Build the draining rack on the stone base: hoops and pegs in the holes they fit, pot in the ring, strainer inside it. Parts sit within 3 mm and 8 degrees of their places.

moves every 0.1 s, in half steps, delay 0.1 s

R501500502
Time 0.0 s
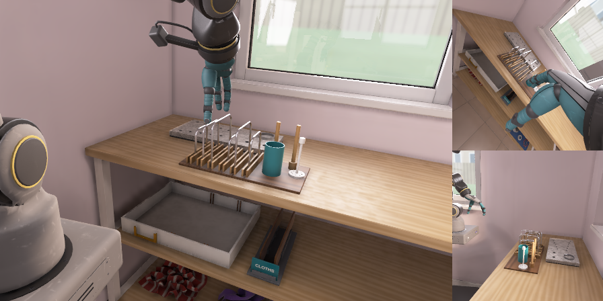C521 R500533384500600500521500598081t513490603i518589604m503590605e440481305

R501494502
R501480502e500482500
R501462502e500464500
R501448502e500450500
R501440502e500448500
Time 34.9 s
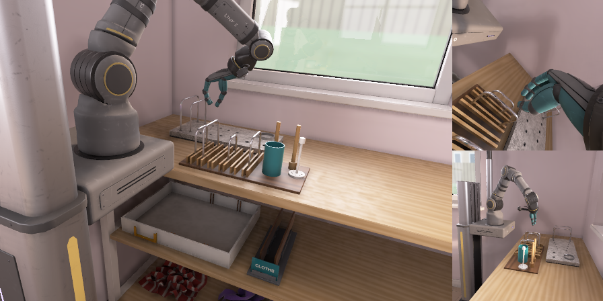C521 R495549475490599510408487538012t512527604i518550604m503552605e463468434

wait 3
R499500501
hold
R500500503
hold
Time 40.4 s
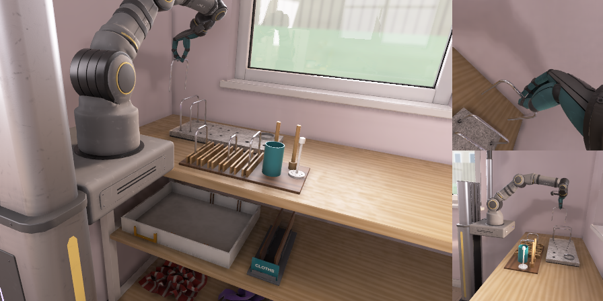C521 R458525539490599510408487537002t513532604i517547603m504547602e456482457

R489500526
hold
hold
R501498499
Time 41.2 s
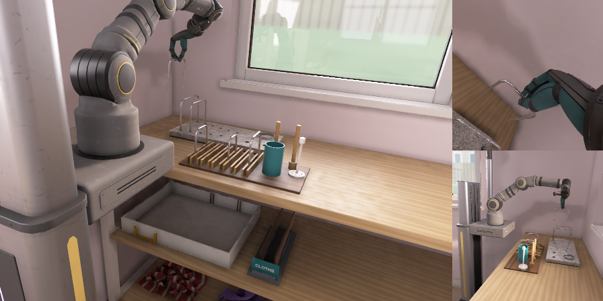C521 R456525543490599511408487537002t513532604i517547603m504547602e456484459

hold
R503498497
hold
hold
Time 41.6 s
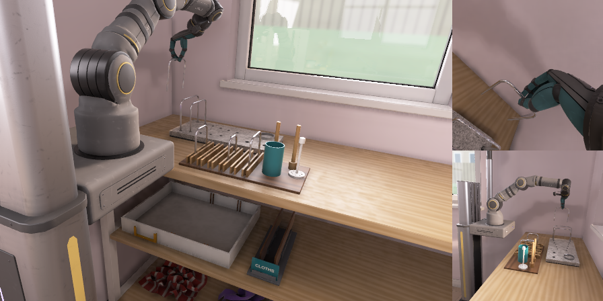C521 R456525542490599511408487537002t513532604i517547603m504547602e456484459

hold
B500499500
B501491500
B502476499
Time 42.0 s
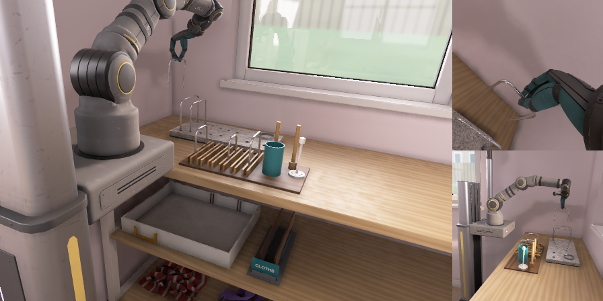C521 R457525542491599511408487537002t513532604i517547603m504547602e457484458

B502461499
B502451499
B503449499
B503454499
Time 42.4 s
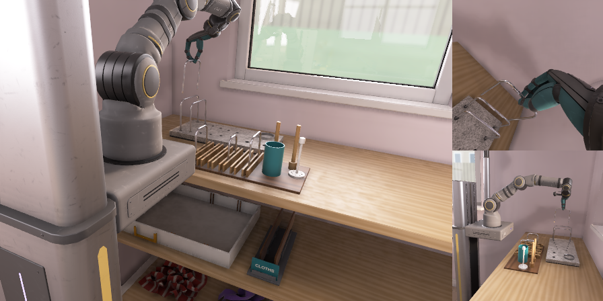C521 R477525535490599511408487537002t513532604i517547603m504547602e475484452

B502466500
B501482500
hold
hold
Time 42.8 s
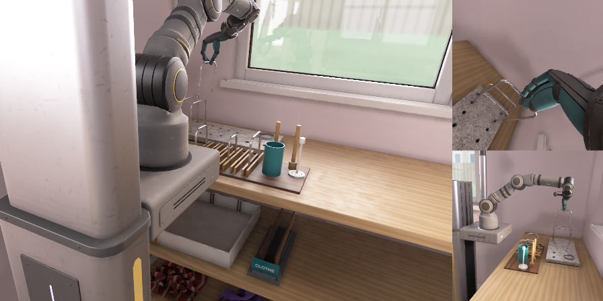C521 R486525533490599511408487537002t513532604i517547603m504547602e484484449

hold
hold
hold
hold
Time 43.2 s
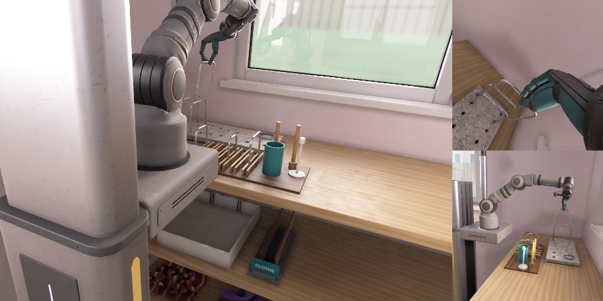C521 R485525533490599511408487537002t513532604i517547603m504547602e484484449

R503514503500498497500
R506532506500498492500
R507560510500496486500
R509584511500496483500
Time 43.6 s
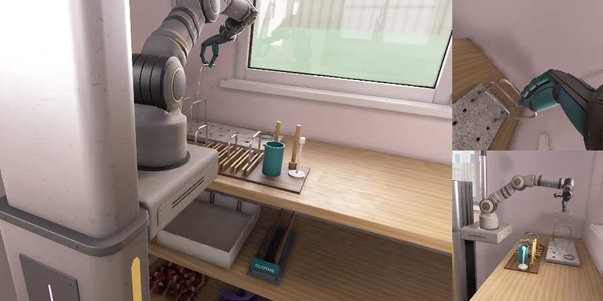C521 R486530534494599511407491536002t513532604i517547603m504547602e484485450

R507604507500496486500
R506610506
R504604501501498496500
R503590500
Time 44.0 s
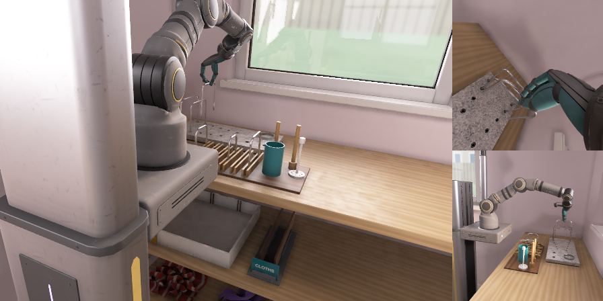C521 R487549535500599511406497534002t513532604i517547603m504547602e483489453

R501568499
R499544499
R499524499
hold
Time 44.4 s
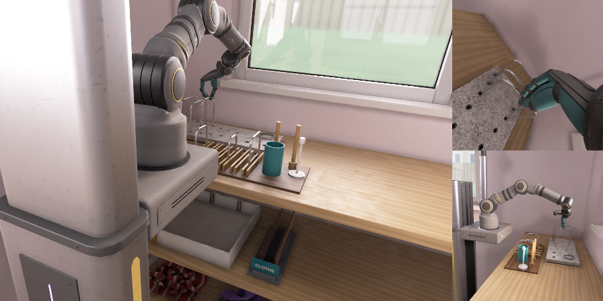C521 R487559535501599511406497534002t513532604i517547603m504547602e484491454

hold
hold
R503500497
R504504496
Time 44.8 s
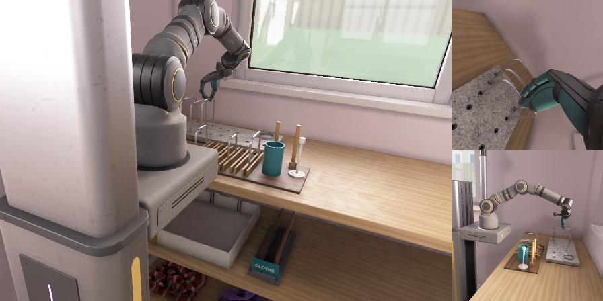C521 R487559535501599511406497534002t513532604i517547603m504547602e484491454

R504508496
R503510497
hold
hold
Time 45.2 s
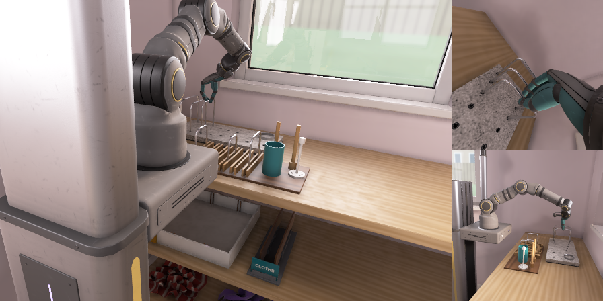C521 R487561535501599511406497534002t513532604i517547603m504547602e484491454

hold
R500502500500498503500
R499506501501498504500
R499508501503496508500
